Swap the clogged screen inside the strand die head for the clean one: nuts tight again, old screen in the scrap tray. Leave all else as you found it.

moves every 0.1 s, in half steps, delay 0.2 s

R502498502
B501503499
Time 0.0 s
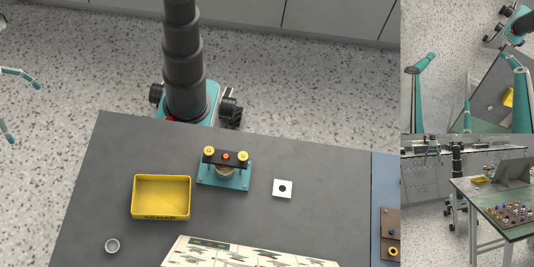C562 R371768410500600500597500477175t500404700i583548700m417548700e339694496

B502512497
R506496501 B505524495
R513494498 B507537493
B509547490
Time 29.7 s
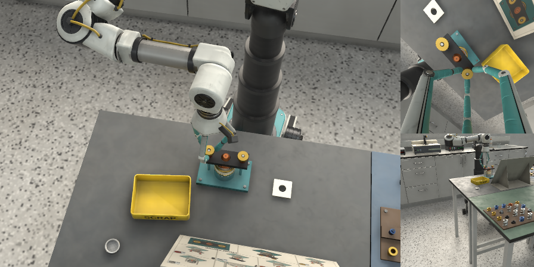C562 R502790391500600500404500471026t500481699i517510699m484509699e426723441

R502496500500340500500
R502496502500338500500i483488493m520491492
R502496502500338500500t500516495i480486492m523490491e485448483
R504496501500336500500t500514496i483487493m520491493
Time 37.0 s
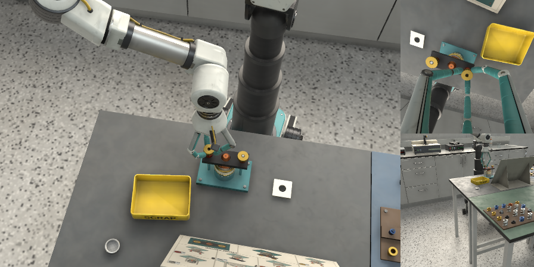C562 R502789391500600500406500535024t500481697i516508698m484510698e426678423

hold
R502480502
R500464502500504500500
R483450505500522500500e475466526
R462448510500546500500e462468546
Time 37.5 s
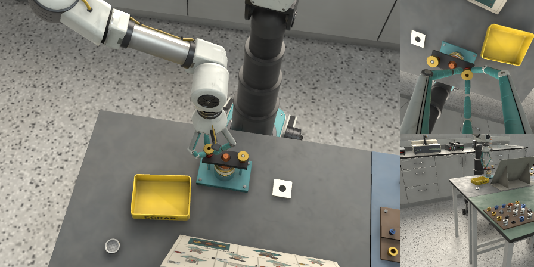C562 R502787391500600500406500535024t500481697i516508698m484510698e425677423

R425460513500576500500e438476577
R395478520500598500500
R372496522500612500500
R365514527502618500500
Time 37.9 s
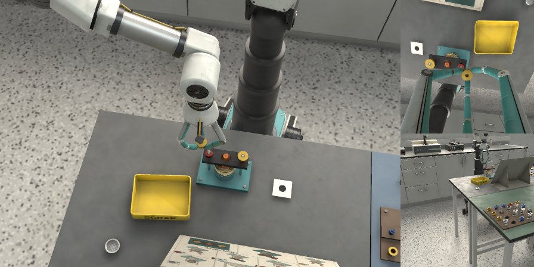C562 R493781392500600500423501563024t500481697i516508698m484510698e418673432

R363528527502620502500
R365538527502622502500
R370550526500622502500
R372558524500622502500e465530606
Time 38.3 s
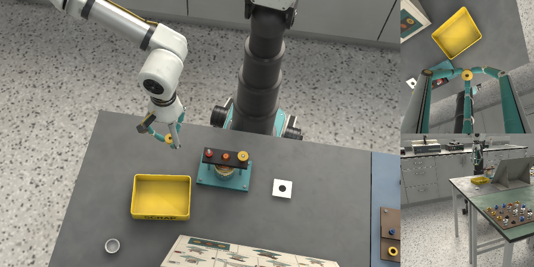C562 R471784396501600500476500597024t500481697i516508698m484510698e407677452

R378570523500620502500e474530591
R384580523500620502500e483532572
R399594519500620502500t500512496i478491491m520487491
R414604517500620502500
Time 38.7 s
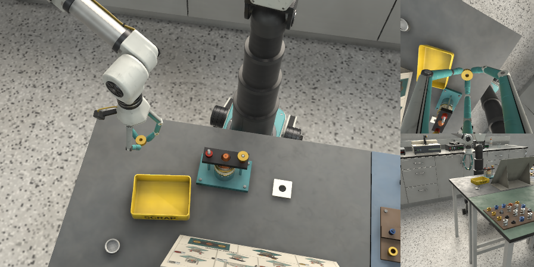C562 R451795400501600500541500591024t500481697i516508698m484510698e403682466

R434610515500614502500
R458608511500602502500
R477588506500570502500
R491564505
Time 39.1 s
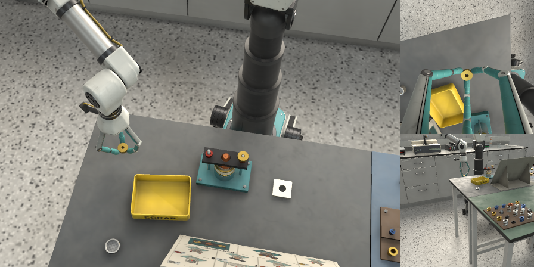C562 R439812402500600500587499550024t500481697i515509698m483509698e403689470

R500536502i480490492m522489491
R502516502
R502504500498502500500
hold
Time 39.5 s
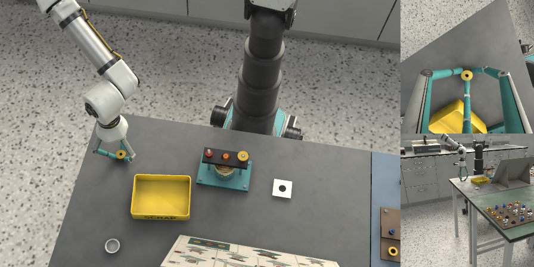C562 R438821403500600500594500535024t500481697i515508698m483509698e404694468

hold
hold
Rt500510498i485492495m517491494
Rt500503499i495497498m506497498
Rt500499500i500501500m499500500
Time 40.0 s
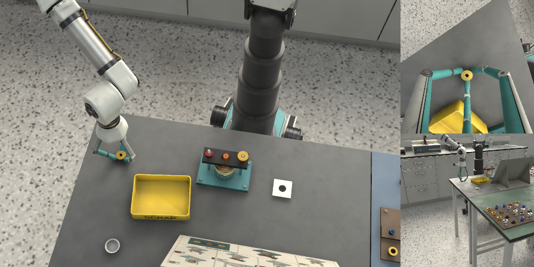C562 R438821403500600500594500534024t500481697i515508698m484509698e404694469

Rt500499500i501501500m499501500
Rt500498500i501501500m498501500
Rt500498500i501501500
Rm499501500
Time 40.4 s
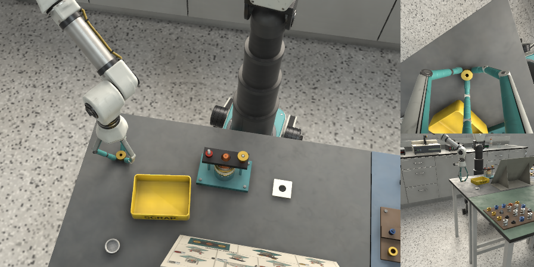C562 R438821403500600500594500534028t500479698i517509698m482510699e404694469

Ri502501500m498501500
R504494501t500499501i504502501m497502501
R504478501t500498501i504503501
R506456501500506500500t500495501i505503501m496502501e494478511
R516422499500538500500m497502500e490466521
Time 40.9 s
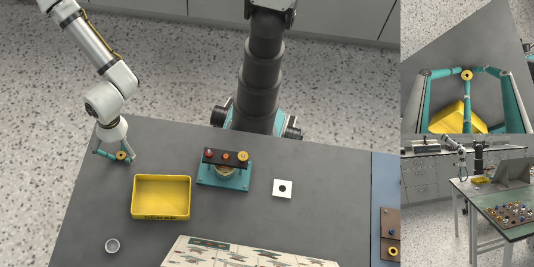C562 R438821403500600500594500534034t500477698i520511699m479512699e404694469

R533396496500576500500
R561382490500608500500i501501500
R588386487502624500500
R609396482502632500500e506492467
